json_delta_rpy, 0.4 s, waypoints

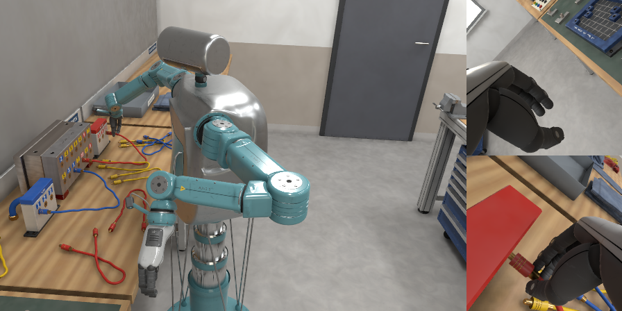R 303 -740 78, 14 -2 -99, -35 -94 -3, 11, tips 15 28 124, 21 56 125, 4 51 126. L 272 503 236, 0 0 -100, -34 -94 0, 28, tips 15 -25 124, 21 -68 125, 4 -68 125. Base. Camera 330 1210 919, -29 -85 -45, -95 30 4

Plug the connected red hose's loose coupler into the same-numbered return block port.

{"right": {"position": {"x": 0.1, "y": 0.2, "z": -0.1}, "grip": 0.02, "thumb": {"thumb_x": 1.0, "thumb_y": 9.8, "thumb_z": -1.9}, "index": {"index_x": -0.5, "index_y": -6.7, "index_z": -1.2}, "middle": {"middle_x": -0.1, "middle_y": -4.8, "middle_z": -1.4}}, "left": {"position": {"x": 0.3, "y": 0.2, "z": 0.1}, "grip": 0.30, "thumb": {"thumb_x": 0.1, "thumb_y": 0.2, "thumb_z": 0.0}, "index": {"index_x": 0.0, "index_y": 0.7, "index_z": 0.3}, "middle": {"middle_x": 0.0, "middle_y": -0.1, "middle_z": 0.0}}, "base": {"forward": 0.1, "left": 0.0, "turn_left": 0.0}}
